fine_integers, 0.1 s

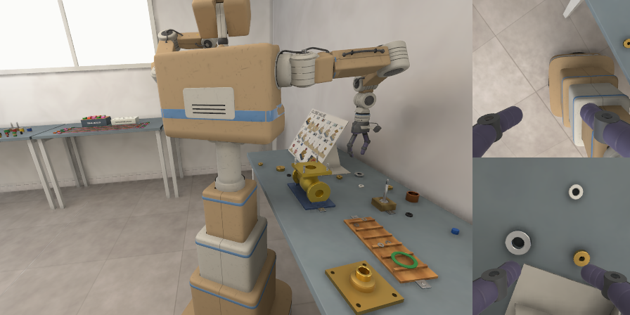R 343 -483 132, -1 1 -100, -75 66 1, 51, tips 0 -34 146, 0 34 146. L 344 222 360, 0 0 -100, 0 -100 0, 50, tips 0 33 146, 0 -33 147. Base. Camera -810 -418 504, 85 40 -34, 41 -91 -5
34270,-48280,13219,12939,-28527,-189,5127,0,-3432,14590,0,3355,14641,34380,22159,35996,-31412,-1,13,4951,0,3338,14630,0,-3274,14693,0,0,0

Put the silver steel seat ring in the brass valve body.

37177,-49902,9424,14210,-28012,-85,5179,0,-3455,14594,0,3395,14646,34387,22175,35993,-31422,-2,12,4947,0,3332,14634,0,-3269,14712,2,-5,-1
